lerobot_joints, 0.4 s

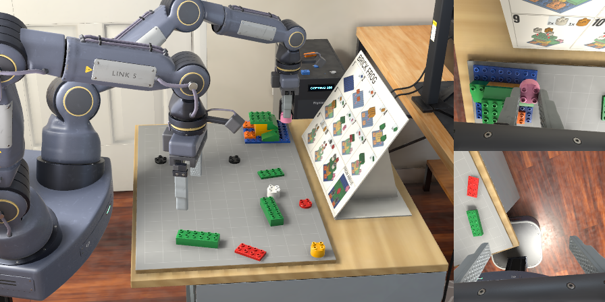R joints -21 15 -3 96 -19 76 24, 422 -160 287, 0 0 -100, 0 -100 0, 110. L joints 32 50 -3 47 -15 72 -18, 535 558 106, 0 0 -100, 22 -97 0, 25. Torso joints 467. Base. Camera 689 -1326 1031, -15 86 -49, 99 17 1
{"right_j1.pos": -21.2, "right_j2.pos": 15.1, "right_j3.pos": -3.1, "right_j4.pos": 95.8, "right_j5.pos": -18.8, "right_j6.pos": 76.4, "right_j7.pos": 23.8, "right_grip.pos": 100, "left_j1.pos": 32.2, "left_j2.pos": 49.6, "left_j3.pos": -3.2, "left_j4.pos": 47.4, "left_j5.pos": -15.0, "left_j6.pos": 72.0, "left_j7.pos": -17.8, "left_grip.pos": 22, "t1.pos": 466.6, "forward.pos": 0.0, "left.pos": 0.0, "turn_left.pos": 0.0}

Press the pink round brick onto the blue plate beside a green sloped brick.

{"right_j1.pos": -21.2, "right_j2.pos": 15.1, "right_j3.pos": -3.1, "right_j4.pos": 95.8, "right_j5.pos": -18.8, "right_j6.pos": 76.3, "right_j7.pos": 23.8, "right_grip.pos": 100, "left_j1.pos": 33.2, "left_j2.pos": 52.1, "left_j3.pos": -3.2, "left_j4.pos": 48.8, "left_j5.pos": -15.0, "left_j6.pos": 68.0, "left_j7.pos": -18.3, "left_grip.pos": 0, "t1.pos": 466.6, "forward.pos": 0.0, "left.pos": -0.1, "turn_left.pos": 0.0}
